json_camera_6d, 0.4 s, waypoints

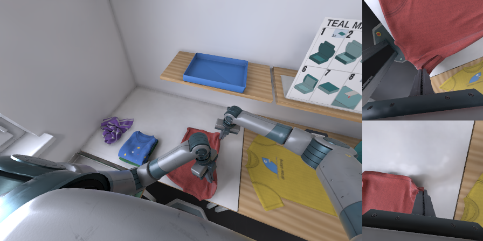R 267 108 871, 3 53 85, 95 25 -19, 3. L 140 283 638, 28 76 59, 64 -61 47, 3. Base. Head 18 52. Camera 1594, 0 -61 -79
{"right": {"position": [0.267, 0.108, 0.871], "rotation": [0.316, -0.809, 0.495, 0.948, 0.252, -0.193], "gripper": 0.003}, "left": {"position": [0.140, 0.283, 0.638], "rotation": [-0.717, -0.242, 0.654, 0.637, -0.609, 0.473], "gripper": 0.003}, "base": [0.000, 0.000, 0.000], "head": [0.315, 0.909]}

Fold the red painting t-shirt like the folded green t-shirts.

{"right": {"position": [0.266, 0.107, 0.870], "rotation": [0.368, -0.797, 0.479, 0.929, 0.293, -0.226], "gripper": 0.000}, "left": {"position": [0.135, 0.281, 0.640], "rotation": [-0.705, -0.233, 0.669, 0.644, -0.607, 0.467], "gripper": 0.004}, "base": [0.000, 0.000, 0.000], "head": [0.315, 0.909]}
